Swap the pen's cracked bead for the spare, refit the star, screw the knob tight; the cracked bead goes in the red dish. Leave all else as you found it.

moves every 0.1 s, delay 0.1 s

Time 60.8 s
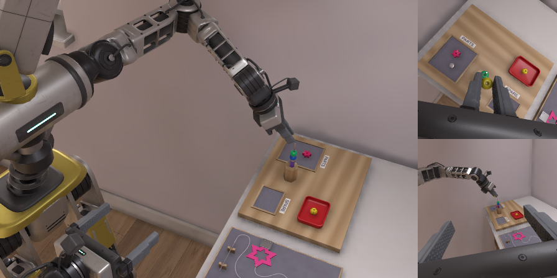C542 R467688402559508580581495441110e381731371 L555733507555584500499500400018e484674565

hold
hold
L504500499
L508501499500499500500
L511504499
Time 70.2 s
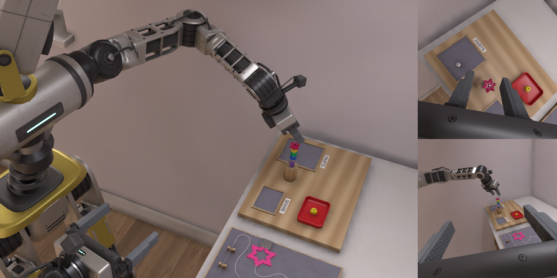C542 R467688402559508580581495441110e381731371 L560732511549586515529500404042e489682560

L505523529492462514500
L505526525490460512500
L504529520488459510500
L503530518486460509500
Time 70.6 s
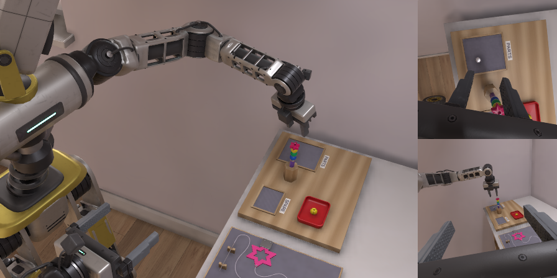C542 R467688402559508580581495441110e381731371 L562740523521595523575500434042e493689554

L502533515486462507500
L502534512487465504500
L502530508490473502500
L501523505493481500500
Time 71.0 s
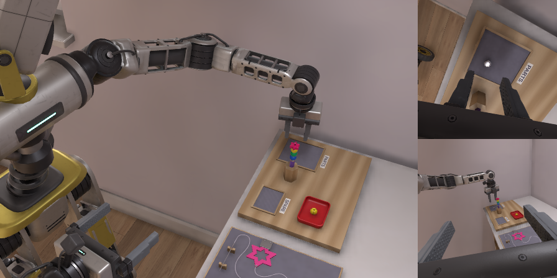C542 R467688402559508580581495441110e381731371 L563754529501600508599500485042e495695549

L500516502496489500500
L500511501497494500500
hold
L500501500500499499500
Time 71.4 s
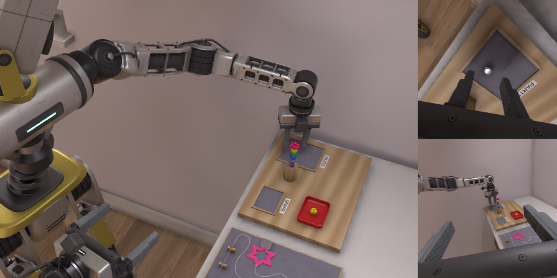C542 R467688402559508580581495441110e381731371 L563762530499600500600501505042e494698548

hold
hold
L501506501500500500487
L500512500
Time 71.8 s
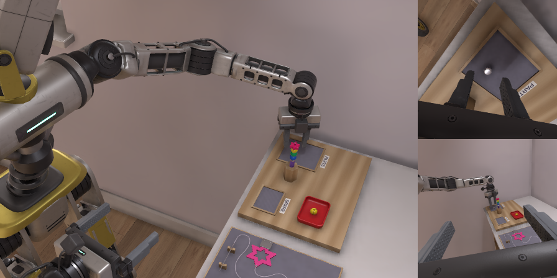C542 R467688402559508580581495441110e381731371 L563762530500600500600500506042e494698548

L500516499
L500517500
L500515500
L500510500
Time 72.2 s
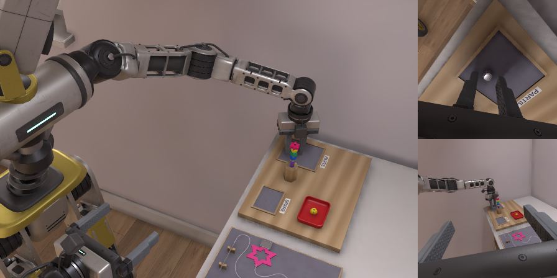C542 R467688402559508580581495441110e381731371 L564768530500600500600500506029e494700546

L500505500
hold
hold
hold
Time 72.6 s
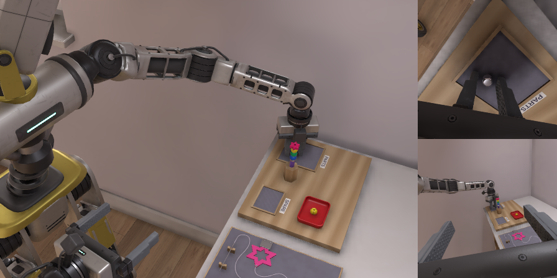C542 R467688402559508580581495441110e381731371 L564771530500600500600500506029e494701545

L500500500500501500481
hold
hold
hold
L500498500
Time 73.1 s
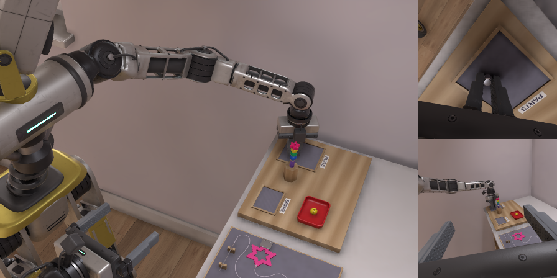C542 R467688402559508580581495441110e381731371 L564771531500600500600500505013e494701545

L500494500500500500496
L500486499500494500504
L500477499500483500500
L500470498500471500500
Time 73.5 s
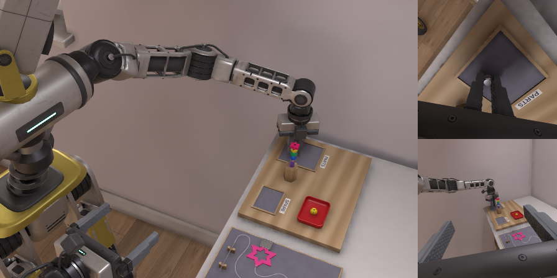C542 R467688402559508580581495441110e381731371 L564767530500600500599500512013e494700546

L499467496500462500500
L498468493500457501500
L498470492500455501500
L498472491500455500500
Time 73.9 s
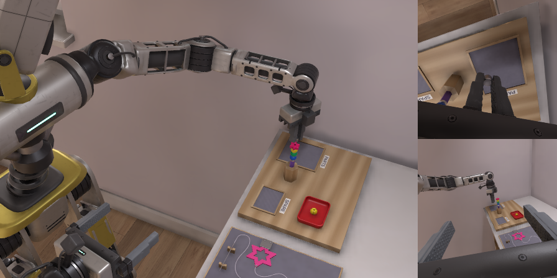C542 R467688402559508580581495441110e381731371 L563753528500600500577500563013e494696549

L498474490500455500500
L497476489500455500500
L497476487500455500500
L496476485500454500500e503496497
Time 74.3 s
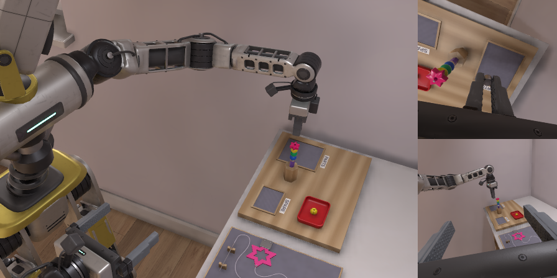C542 R467688402559508580581495441110e381731371 L562742524500600500522500598013e495694549

L496477483500454500500e504497495
L495479480500455500500
L495480476500457500500
L494485476500463500500
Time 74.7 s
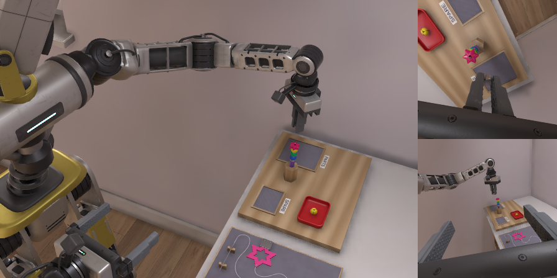C542 R467688402559508580581495441110e381731371 L560732516500600500457500590013e497694547

L495493479499471500500e504500493
L496501484499480500500e502498497
L498506492500489500500e501499499
L499506497500495500500
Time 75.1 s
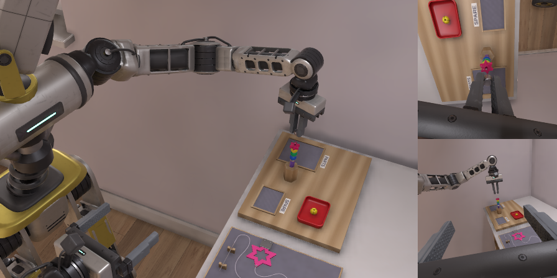C542 R467688402559508580581495441110e381731371 L558730508500600500426500567013e498694543

L500503500
hold
hold
L501505500
L501510500
